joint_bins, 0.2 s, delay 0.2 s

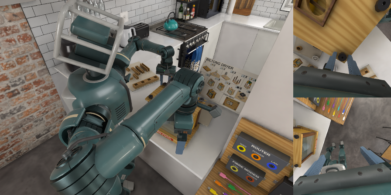R joints 150 46 -119 109 -48 95 -126, 357 -207 439, 0 0 -100, 0 -100 0, 110. L joints 87 84 -75 132 -83 99 128, 316 326 258, 1 0 -100, -98 19 -1, 34. Torso joints 490. Base. Camera 291 -570 899, -8 76 -65, 100 10 0

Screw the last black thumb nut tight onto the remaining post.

128 128 128 128 128 128 128 255 127 128 128 128 128 128 136 79 128 128 128 128
